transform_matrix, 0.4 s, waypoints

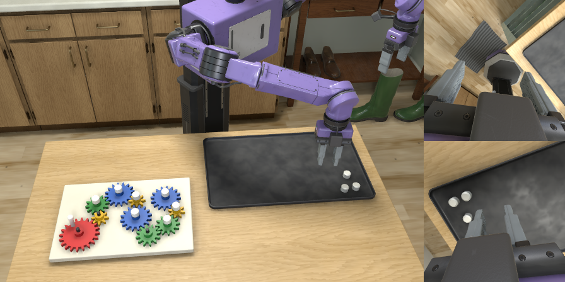R 619 -152 977, 9 -11 -99, -70 -71 1, 33. L 556 211 1125, 0 0 -100, 0 -100 0, 94. Base. Camera 1094 -1007 1912, -55 48 -68, 66 75 -1
right matrix: 0.706 -0.702 0.089 0.619 -0.694 -0.712 -0.105 -0.152 0.138 0.012 -0.990 0.977; gripper: 0.033
left matrix: 1.000 0.000 0.001 0.556 0.000 -1.000 0.001 0.211 0.001 -0.001 -1.000 1.125; gripper: 0.094
base: 0.000 0.000 0.000

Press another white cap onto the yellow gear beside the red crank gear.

right matrix: 0.707 -0.700 0.099 0.649 -0.693 -0.714 -0.098 -0.071 0.139 0.001 -0.990 0.934
left matrix: 1.000 0.000 0.000 0.556 0.000 -1.000 0.000 0.211 0.000 0.000 -1.000 1.125
